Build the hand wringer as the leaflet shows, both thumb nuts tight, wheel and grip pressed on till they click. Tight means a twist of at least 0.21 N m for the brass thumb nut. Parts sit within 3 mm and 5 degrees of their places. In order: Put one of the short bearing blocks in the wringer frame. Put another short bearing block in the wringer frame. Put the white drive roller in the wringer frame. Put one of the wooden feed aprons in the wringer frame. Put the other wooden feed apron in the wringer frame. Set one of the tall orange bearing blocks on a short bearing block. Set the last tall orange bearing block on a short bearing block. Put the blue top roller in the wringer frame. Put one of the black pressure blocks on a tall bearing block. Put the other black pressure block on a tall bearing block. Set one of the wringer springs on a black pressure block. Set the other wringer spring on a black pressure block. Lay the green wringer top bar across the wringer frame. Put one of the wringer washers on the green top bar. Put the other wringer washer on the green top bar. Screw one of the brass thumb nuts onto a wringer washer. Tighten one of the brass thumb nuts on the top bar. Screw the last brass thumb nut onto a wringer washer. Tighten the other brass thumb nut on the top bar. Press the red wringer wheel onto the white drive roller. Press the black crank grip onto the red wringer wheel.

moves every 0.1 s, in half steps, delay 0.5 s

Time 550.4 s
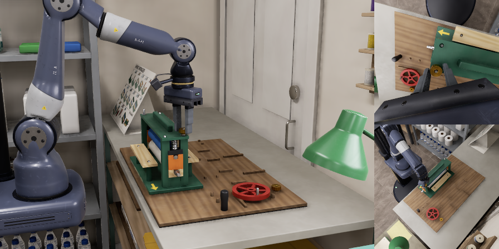C513 R497583570500600500420500560032e420490558

R499498497499390502500
R499500497500388500500
R500500500500388500500
R498498499500390500500
R498500499500388500500
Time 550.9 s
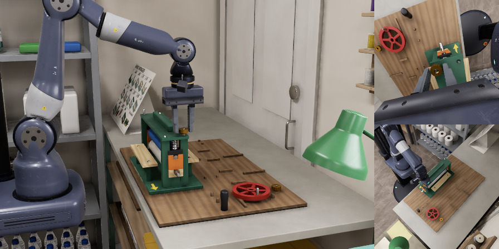C513 R497583570500600500408500460032e420490558

R499500497500392500500
R500500500500390500500
R500498500500390500500
R498498499500390500500
R499500497500390500500
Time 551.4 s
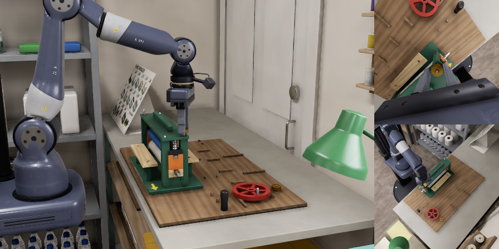C513 R497583570500600500491500400032e420490558

R499500497498390499500
R500500500498388499500
R500498500500388500500
R501498498500390500500
R499500497500390500500
